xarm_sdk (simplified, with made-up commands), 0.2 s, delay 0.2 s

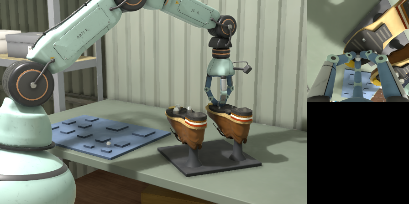R 535 -270 950, 0 0 -100, -95 31 0, 12, tips 0 -14 146, 13 7 146, -12 7 146. Base. Camera -780 -982 1295, 78 59 -23, 60 -80 -1
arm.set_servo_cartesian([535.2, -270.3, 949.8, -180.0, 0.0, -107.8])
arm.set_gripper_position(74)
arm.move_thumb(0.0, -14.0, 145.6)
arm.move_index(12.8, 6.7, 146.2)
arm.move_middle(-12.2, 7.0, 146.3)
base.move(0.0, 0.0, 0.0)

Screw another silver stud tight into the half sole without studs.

arm.set_servo_cartesian([535.2, -270.3, 950.7, -180.0, 0.0, -105.7])
arm.set_gripper_position(0)
arm.move_thumb(0.0, -11.4, 144.6)
arm.move_index(7.8, 4.2, 144.2)
arm.move_middle(-7.7, 5.0, 144.3)
